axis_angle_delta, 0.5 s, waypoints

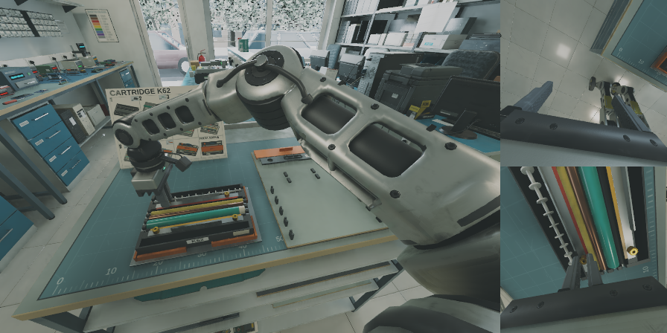R 515 31 65, 0 0 -100, -94 35 0, 13. L 333 391 220, 0 0 -100, 0 -100 0, 110. Base. Head -25 37. Camera 118 -37 428, 72 -34 -60, -42 -91 0

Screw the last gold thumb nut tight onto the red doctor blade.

right position: 0.0 -0.1 0.0; rotation: 0.00 0.01 1.00 3.2; gripper: 2.8
left position: 0.0 0.0 0.0
base: 0.0 0.0 0.0
